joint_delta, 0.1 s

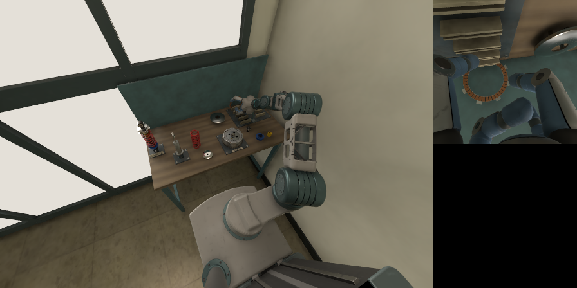R joints 92 -62 54 79 -32 3 -59, 674 -309 105, 77 18 -61, 39 63 67, 106, tips 0 -64 158, 22 0 158, 0 61 158, 24 0 98. Torso joints 573. Base. Camera 7 135 749, 54 -23 -81, -39 -92 0

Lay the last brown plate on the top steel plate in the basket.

R452579602359449531290501t500500500i500500500m500500500r500500501 B500500500
